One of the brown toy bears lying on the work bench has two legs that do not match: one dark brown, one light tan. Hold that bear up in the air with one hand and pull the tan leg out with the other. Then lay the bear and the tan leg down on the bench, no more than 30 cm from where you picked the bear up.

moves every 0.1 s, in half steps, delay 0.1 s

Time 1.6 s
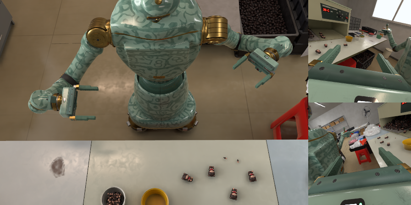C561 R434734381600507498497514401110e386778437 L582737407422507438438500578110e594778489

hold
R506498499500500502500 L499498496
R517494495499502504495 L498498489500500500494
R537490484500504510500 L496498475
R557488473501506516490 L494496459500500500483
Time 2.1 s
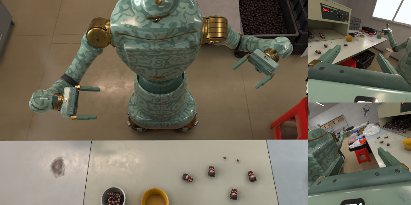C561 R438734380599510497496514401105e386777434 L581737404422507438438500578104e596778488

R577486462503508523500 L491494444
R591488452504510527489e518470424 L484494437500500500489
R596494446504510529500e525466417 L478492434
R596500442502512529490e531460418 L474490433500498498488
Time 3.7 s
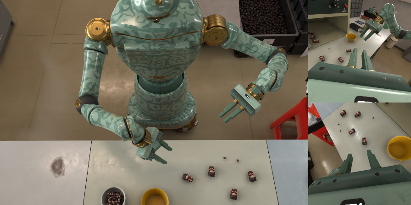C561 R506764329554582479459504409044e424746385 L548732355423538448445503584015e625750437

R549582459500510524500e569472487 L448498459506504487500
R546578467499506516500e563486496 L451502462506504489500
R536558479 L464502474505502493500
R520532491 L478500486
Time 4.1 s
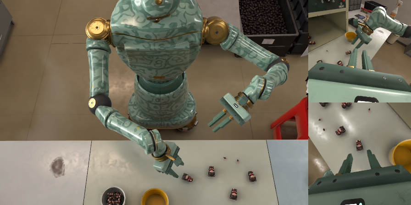C561 R514777323545587478456501410044e437743384 L540732348425545452447503585015e620747422

R507512497 L490498496500500498500
hold
hold
hold
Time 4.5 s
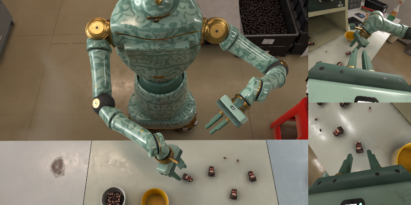C561 R515779323545587478455500411044e439743384 L539732347425546452447503585015e619747420

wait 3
R502498502 L500498502
hold
hold
R500500502 L500498502
R504512501
R511528498
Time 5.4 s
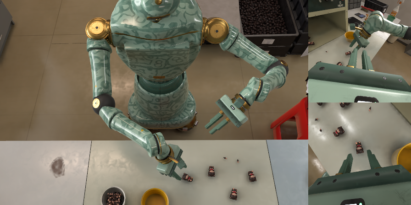C561 R515779323545587478455500411044e439744384 L539732347425546452447503585015e619747420

R519542495
R522544491500502502500
R517532495
R509516497
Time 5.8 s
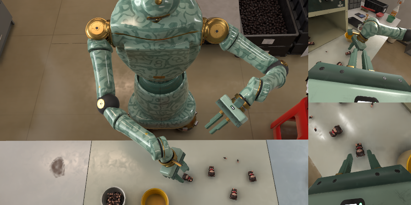C561 R519788321544587478455500411044e445746385 L539732347425546452447503585015e619747420

R502506498
hold
hold
R500498500498500500460
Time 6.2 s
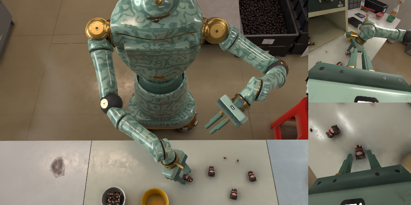C561 R520789321544587477455500411044e446746386 L539732347425546452447503585015e619747420

R500498500500500500460
R500498502500500500471
hold
hold
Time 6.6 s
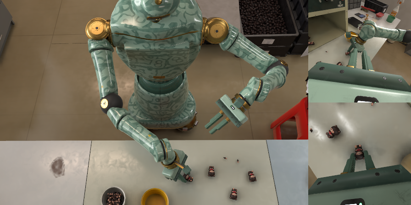C561 R520789321544587477455500411026e446746386 L539732347425546452447503585015e619747420

hold
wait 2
R500492502 L498500500
R497482504500500498500 L492500497500502498500
R493458507503504492500 L483502491503502496500
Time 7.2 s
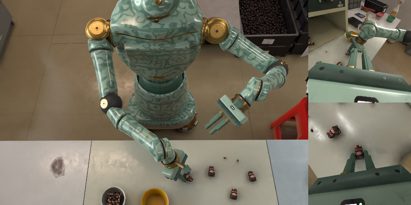C561 R520788321544587477455500411026e445746385 L539733347425546452448503585015e619747420

R488434512508508487500 L476502486503502494500
R487414520513512480500 L469506481505502493500
R487404530518514475500 L465510476506502491500
R488398539519516471500e456502499 L462512474503502492500
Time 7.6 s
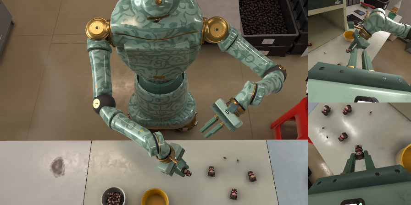C561 R517771325554582480448513415026e436743384 L533734343427551455449503586015e614746411

R489400543519516471500e463506502 L464514474503502494500
R496406552519516473500e469510503 L465516476
R503418555518514475500 L469516479500500498500
R504448539513508482500 L480512487
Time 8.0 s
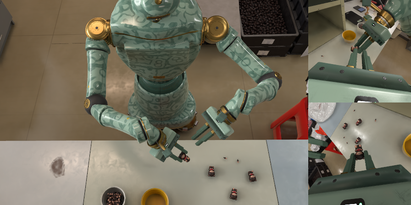C561 R516752335567572482443534425026e430745384 L525738337428554457450503587015e608747405

R503476519506504491500 L493504495
R503494509 L498500500
R501498504
hold
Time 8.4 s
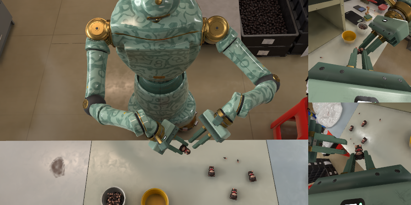C561 R517749337569570483444538427026e429746385 L524738336428554457450503587015e607747404

hold
hold
L497500493503502496500
L492502485505504495500
L485508481507504495500
